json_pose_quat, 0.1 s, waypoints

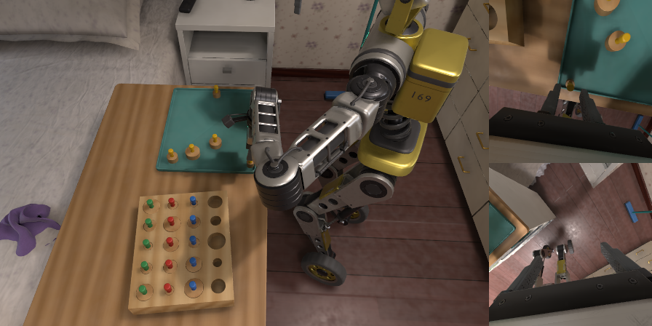R 379 -270 250, 0 0 -100, 0 -100 0, 110. L 307 277 80, 14 6 -99, 41 -91 0, 36. Base. Camera 13 878 923, 28 -53 -80, -89 -46 -1
{"right": {"position": [0.379, -0.270, 0.250], "rotation": [0.000, 1.000, -0.001, 0.000], "gripper": 0.110}, "left": {"position": [0.307, 0.277, 0.080], "rotation": [0.017, -0.975, -0.209, -0.073], "gripper": 0.036}, "base": [0.000, 0.000, 0.000]}

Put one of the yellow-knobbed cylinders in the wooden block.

{"left": {"position": [0.308, 0.276, 0.055], "rotation": [0.016, -0.975, -0.208, -0.073]}}
